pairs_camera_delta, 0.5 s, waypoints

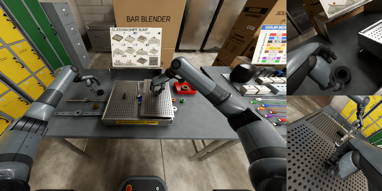R 88 -19 623, -1 70 71, -100 -4 3, 8, tips 17 33 123, 24 58 124, 6 57 125, -14 42 57. L -372 -67 755, 33 71 63, -19 70 -69, 64, tips 17 -7 124, 27 -87 125, 6 -87 125, -13 -40 66. Base. Head 0 45. Camera 554, 0 -71 -71

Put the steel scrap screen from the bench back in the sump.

R: position x=-8 y=-2 z=+1 rotation rx=+0.0 ry=-1.4 rz=-1.4 grip=-8 thumb thumb_x=+4 thumb_y=+30 thumb_z=-13 index index_x=-1 index_y=-15 index_z=-6 middle middle_x=+0 middle_y=-18 middle_z=-10 ring ring_x=+0 ring_y=+0 ring_z=+0 | L: position x=+0 y=+0 z=-1 grip=-1 thumb thumb_x=+0 thumb_y=+0 thumb_z=+0 index index_x=+0 index_y=+0 index_z=+0 middle middle_x=+0 middle_y=+0 middle_z=+0 ring ring_x=+0 ring_y=+0 ring_z=-1 | base forward=+0 left=+0 turn_left=+0.0 | head pan=+0.1 tilt=+0.0
